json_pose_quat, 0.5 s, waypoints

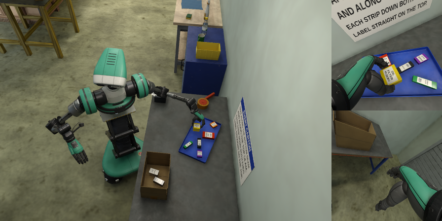R 379 -350 1079, 0 0 -100, 97 26 0, 96, tips 15 -10 123, 21 104 124, 4 104 126, -12 105 122, -28 103 103. L 392 559 914, 21 -29 -93, -55 -82 13, 49, tips 15 -12 125, 24 -77 126, 7 -77 125, -10 -42 56, -22 -42 51. Base. Camera 1302 -220 2457, -58 30 -76, 43 90 3
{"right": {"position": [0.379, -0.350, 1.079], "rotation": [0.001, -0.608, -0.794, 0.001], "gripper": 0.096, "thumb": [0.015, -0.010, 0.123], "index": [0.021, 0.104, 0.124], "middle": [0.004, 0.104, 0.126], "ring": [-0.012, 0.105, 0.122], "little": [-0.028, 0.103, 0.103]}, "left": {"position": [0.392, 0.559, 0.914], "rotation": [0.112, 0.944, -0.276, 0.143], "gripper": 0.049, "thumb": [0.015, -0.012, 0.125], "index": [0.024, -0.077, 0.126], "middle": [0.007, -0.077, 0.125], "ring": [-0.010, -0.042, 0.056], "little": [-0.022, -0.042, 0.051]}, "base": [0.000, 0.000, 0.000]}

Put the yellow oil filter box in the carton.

{"right": {"index": [0.021, 0.104, 0.125]}, "left": {"position": [0.483, 0.385, 0.978], "rotation": [0.133, 0.904, -0.384, 0.130], "gripper": 0.035, "thumb": [0.017, -0.028, 0.123], "index": [0.023, -0.068, 0.124], "middle": [0.006, -0.070, 0.124], "ring": [-0.010, -0.042, 0.057]}}
